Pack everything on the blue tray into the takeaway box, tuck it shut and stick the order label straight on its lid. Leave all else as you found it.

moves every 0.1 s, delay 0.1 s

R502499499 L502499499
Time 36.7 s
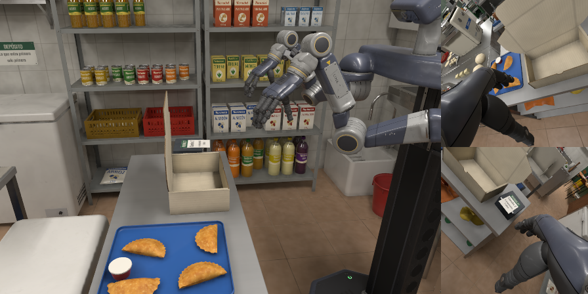C525 R548589581500600500408500462096t515488623i521606624m504606625r487607622l472604602e613598613 L542582478500600500592500538096t515512623i521394624m504394625r487393622l472396602e604597483

hold
L500498497499500502500
L499496493498499503500e497502493
L497493489498499505500e494503488
L496491486497499507500e493504484
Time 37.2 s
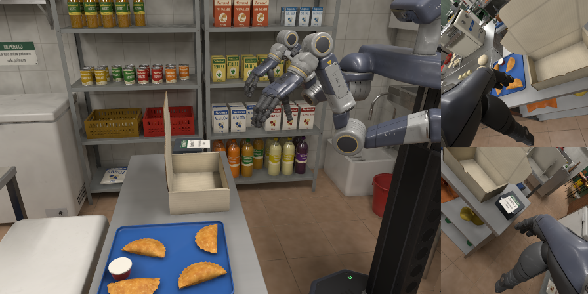C525 R548589581500600500408500462096t515488623i521606624m504606625r487607622l472604602e613598613 L542581476497600498592503539096t515512623i521394624m504394625r487393622l472396602e604598482

L495489483495499508500e492505480
L495488481493499509500e491506475
L495489480492500510500e491508470
R501499500 L496489480491501510500e492508466
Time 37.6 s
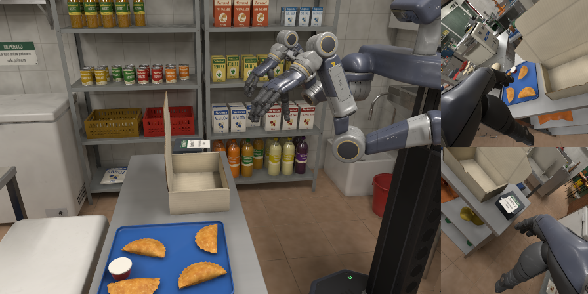C525 R548589581500600500408500462096t515488623i521606624m504606625r487607622l472604602e613598613 L538576468485598489590519539096t515512623i521394624m504394625r487393622l472396602e600600473

L497491481490502510500e493508463
L497494482489503510500e495509459
L498498482488503509500e497508455
L500503482488504507500e501509453
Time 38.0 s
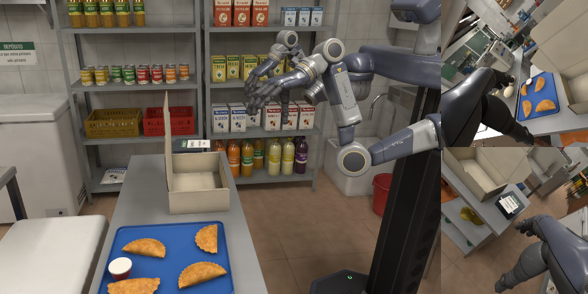C525 R548589581500600500408500462096t515488623i521606624m504606625r487607622l472604602e613598613 L535573460469592474587538531096t515512623i521394624m504394625r487393622l472396602e597604457

L502509481489504506500e505508450
L504513480492504505500e508506448
L507516478496503503500e512505448
L510517476499502502500e516504450
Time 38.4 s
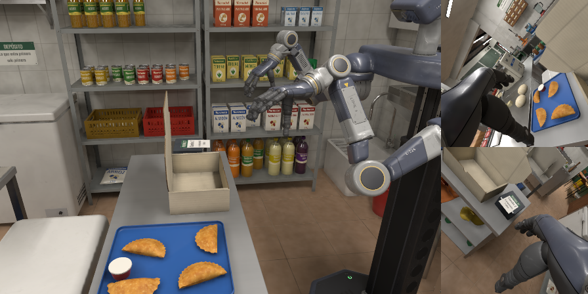C525 R548589581500600500408500462096t515488623i521606624m504606625r487607622l472604602e613598613 L535577451460584463585549520096t515512623i521394624m504394625r487393622l472396602e599608435

L513517475502501502500e519503453
L516518475505500502500e523502454
L518520476506500501500e526501457
L520521478507499499500e527501461
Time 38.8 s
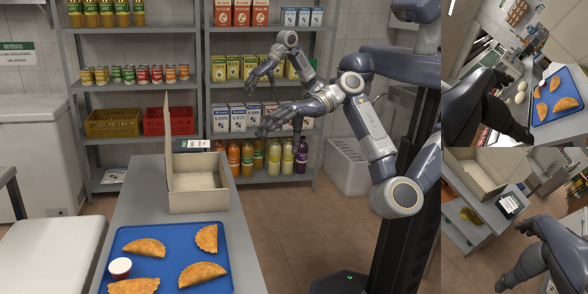C525 R548589581500600500408500462096t515488623i521606624m504606625r487607622l472604602e613598613 L541585440457584467584551521096t515512623i521394624m504394625r487393622l472396602e607609414

L522522480507499498500e528500466
L523522482507499497500e529500469
L524522485507499497500e529500473
L523521488507498497500e527500478
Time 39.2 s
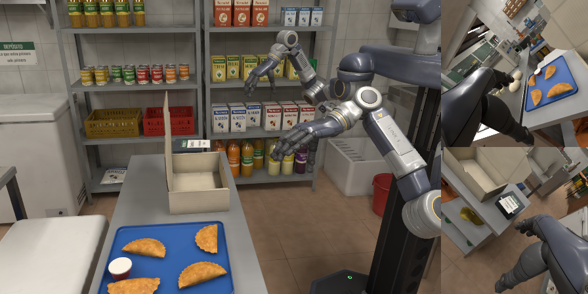C525 R548589581500600500407500462096t515488623i521606624m504606625r487607622l472604602e613598613 L550596432460588475585546527096t515512623i521394624m504394625r487393622l472396602e620610398

L522520491507498496500e525500482
L520518493507499496500e522500487
L518515494506499496500e519500489
L515511495504499497500e515499491
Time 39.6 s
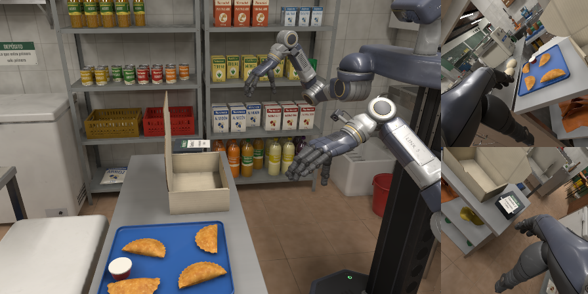C525 R548589581500600500408500462096t515488623i521606624m504606625r487607622l472604602e613598613 L559605429465592484586538533096t515512623i521394624m504394625r487393622l472396602e631610389

L511508497503499498500e511499494
L508505499e507500497
L504502499e503500499
hold
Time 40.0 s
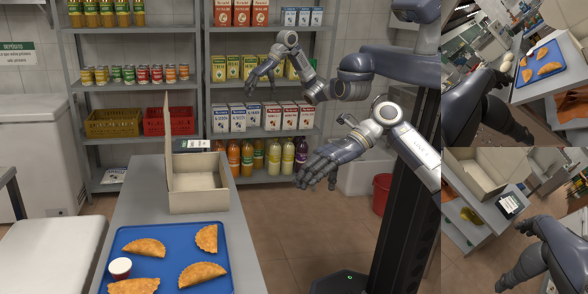C525 R548589581500600500408500462096t515488623i521606624m504606625r487607622l472604602e613598613 L563608428468594487587535535096t515512623i521394624m504394625r487393622l472396602e637610386

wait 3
L502499499
L503499499
hold
hold
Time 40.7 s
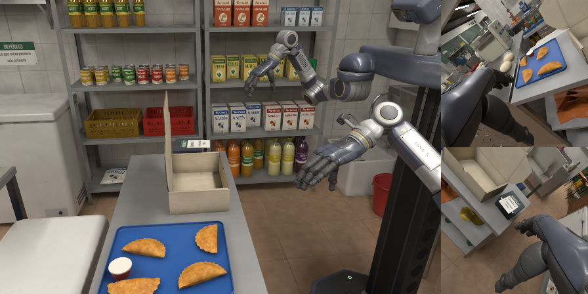C525 R548589581500600500408500462096t515488623i521606624m504606625r487607622l472604602e613598613 L563608428468594487587535535096t515512623i521394624m504394625r487393622l472396602e637610386

hold
B503501498
B510503494
B520506488
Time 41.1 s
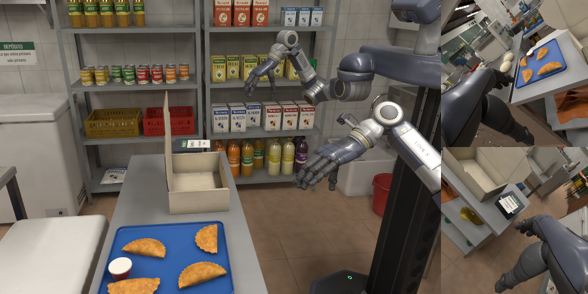C525 R548589582500600500407500462096t515488623i521606624m504606625r487607622l472604602e613598613 L563608428468594487587535535096t515512623i521394624m504394625r487393622l472396602e636610386

B532509482
B543511475
B551511469
B556512466
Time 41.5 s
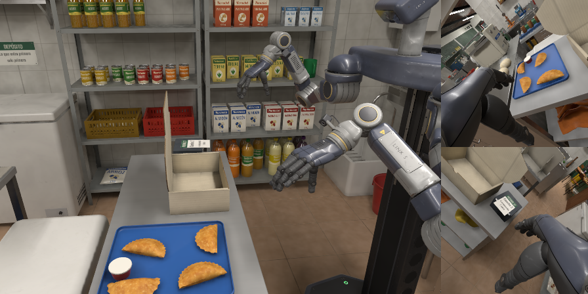C525 R540590579501600500405501468096t515488623i521606624m504606625r487607622l472604602e609598607 L546608425468594488589534530096t515512623i521394624m504394625r487393622l472396602e625611378

B555517469
B556518468
B557518467
B556520465
